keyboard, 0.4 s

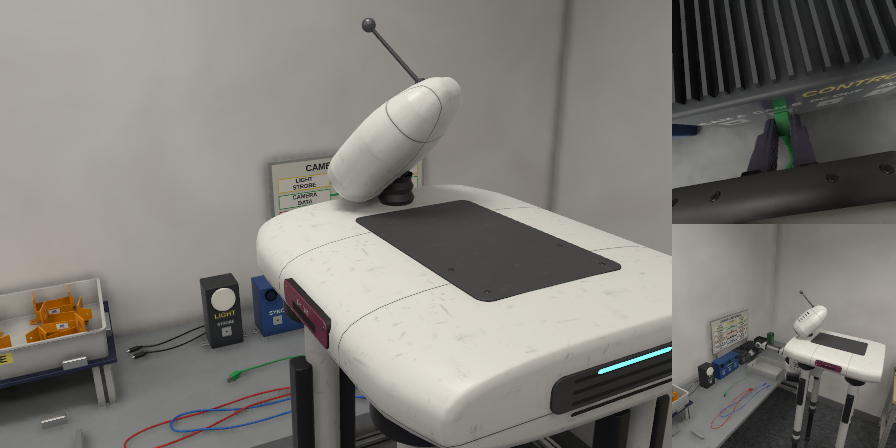R 121 785 1631, -20 83 51, 92 -2 39, 15. Base. Camera 838, -1 32 95, 100 3 0

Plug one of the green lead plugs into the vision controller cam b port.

> r1 z11
